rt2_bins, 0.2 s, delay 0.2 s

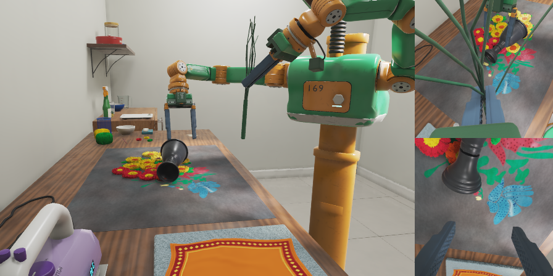R 331 -390 160, 26 29 -92, -76 65 -1, 70. L 392 -122 338, -2 -76 -64, -99 11 -9, 4. Camera 1048 221 355, -80 -57 -21, -58 81 1

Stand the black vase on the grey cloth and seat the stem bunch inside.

0 118 106 117 122 135 109 31 125 136 145 129 135 135 255
